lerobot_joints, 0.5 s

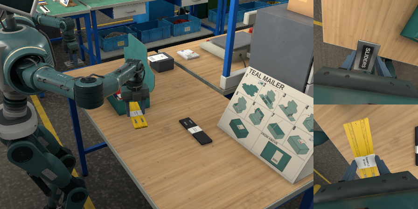R joints 101 68 -107 113 91 -83 -35, 408 -318 123, -2 -1 -100, 98 -18 -1, 53. L joints 82 78 -82 140 89 -91 69, 294 269 146, 1 -1 -100, 12 -99 1, 55. Torso joints 429. Base. Camera 4 -1345 849, 37 76 -53, 89 -45 -1
{"right_j1.pos": 100.8, "right_j2.pos": 67.5, "right_j3.pos": -107.2, "right_j4.pos": 112.6, "right_j5.pos": 91.2, "right_j6.pos": -83.0, "right_j7.pos": -35.3, "right_grip.pos": 48, "left_j1.pos": 82.1, "left_j2.pos": 77.7, "left_j3.pos": -81.8, "left_j4.pos": 140.1, "left_j5.pos": 89.2, "left_j6.pos": -90.9, "left_j7.pos": 69.2, "left_grip.pos": 50, "t1.pos": 429.1, "forward.pos": 0.0, "left.pos": 0.0, "turn_left.pos": 0.0}

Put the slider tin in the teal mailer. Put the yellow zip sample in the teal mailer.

{"right_j1.pos": 99.3, "right_j2.pos": 46.5, "right_j3.pos": -105.0, "right_j4.pos": 109.1, "right_j5.pos": 93.7, "right_j6.pos": -81.1, "right_j7.pos": -22.3, "right_grip.pos": 39, "left_j1.pos": 87.0, "left_j2.pos": 77.8, "left_j3.pos": -86.2, "left_j4.pos": 140.0, "left_j5.pos": 90.5, "left_j6.pos": -90.0, "left_j7.pos": 69.1, "left_grip.pos": 42, "t1.pos": 426.1, "forward.pos": 0.0, "left.pos": 0.1, "turn_left.pos": 0.0}
